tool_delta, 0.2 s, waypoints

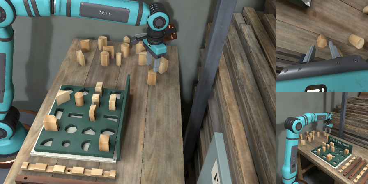R 90 694 950, -1 100 0, -48 -1 88, 46. Camera 791, 3 67 75, 100 -4 0

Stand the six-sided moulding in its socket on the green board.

R496501514500499501500
